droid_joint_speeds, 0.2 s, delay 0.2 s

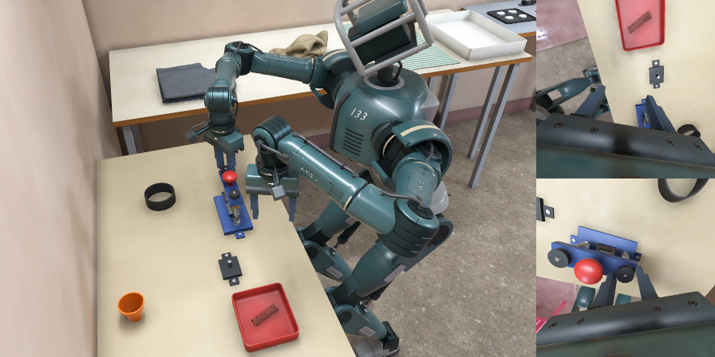R joints 103 19 -89 90 -78 95 -136, 453 -35 930, 0 -1 -100, 47 -88 0, 35. L joints 113 55 -89 109 110 -105 -56, 401 241 991, -1 0 -100, 92 -39 -1, 69. Torso joints 267. Base. Camera 614 945 1691, -21 -74 -63, -96 28 -1

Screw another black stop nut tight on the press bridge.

[0.05, 0.00, -0.07, -0.02, 0.06, -0.04, 1.48, 0.82, 0.00, 0.00, 0.00, 0.00, 0.00, 0.00, 0.00, 0.37, 0.000, 0.000, 0.000, 0.00]
